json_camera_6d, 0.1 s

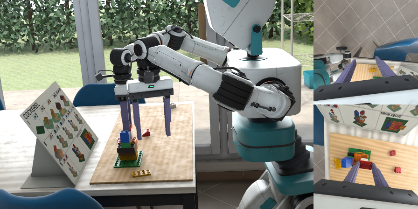R -109 78 1761, 7 95 31, 6 -31 95, 47. L -9 86 1420, 7 95 31, -98 12 -14, 76. Base. Camera 733, -7 -95 -30
{"right": {"position": [-0.109, 0.078, 1.761], "rotation": [-0.995, 0.050, 0.082, 0.062, -0.313, 0.948], "gripper": 0.047}, "left": {"position": [-0.009, 0.086, 1.420], "rotation": [0.168, 0.290, -0.942, -0.983, 0.119, -0.139], "gripper": 0.076}, "base": [0.000, 0.000, 0.000]}

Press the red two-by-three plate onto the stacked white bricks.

{"right": {"position": [-0.109, 0.077, 1.761], "rotation": [-0.995, 0.055, 0.081, 0.060, -0.315, 0.947], "gripper": 0.037}, "left": {"position": [-0.010, 0.086, 1.420], "rotation": [0.168, 0.290, -0.942, -0.983, 0.119, -0.139], "gripper": 0.076}, "base": [0.000, 0.000, 0.000]}
